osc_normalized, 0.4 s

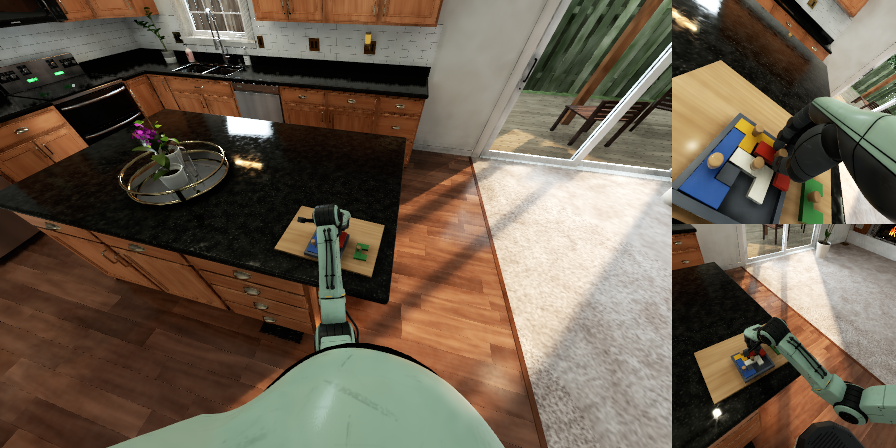R 675 187 71, 1 -2 -100, 100 -4 1, 9, tips 19 42 149, 31 69 150, 8 70 150, -13 51 69. Base. Camera 106 22 779, 65 19 -74, 28 -96 0

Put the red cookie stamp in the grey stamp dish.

[-0.007, 0.001, -0.024, -0.005, -0.007, -0.018, 1.00, 0.000, 0.000, 0.000, 0.000, 0.000, 0.000, 0.000, 0.000, 0.000, 0.000, 0.000, 0.000, 0.000, 0.000, 0.000]
